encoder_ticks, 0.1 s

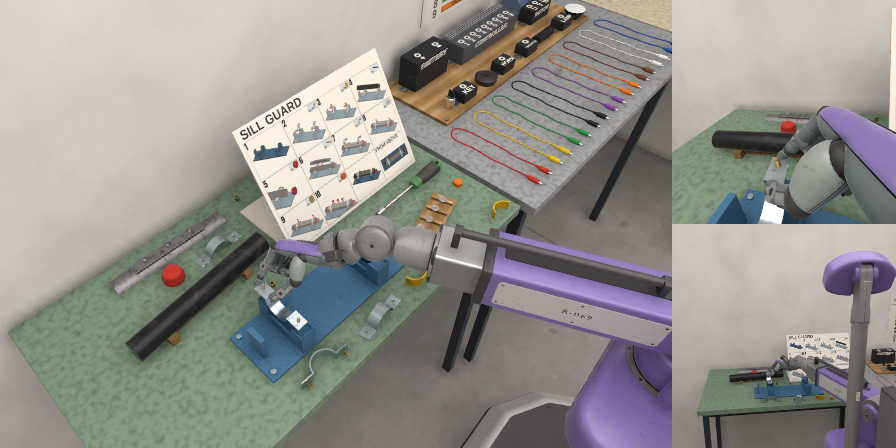R joints -23 92 60 29 -32 23, 681 368 109, 12 74 -66, 99 -4 15, 9, tips 15 26 122, 16 66 123, 7 33 70, -8 29 64, -17 31 56. Torso joints 546. Base. Camera 198 694 929, 45 -48 -75, -75 -66 -2
1785,3094,60,2372,1683,2312,9,15,26,122,16,66,123,7,33,70,-8,29,64,-17,31,56,546,0,0,2048

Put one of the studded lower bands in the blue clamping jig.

1783,3096,60,2342,1677,2352,0,18,46,115,18,48,118,7,33,70,-8,29,62,-17,31,57,546,0,0,2048
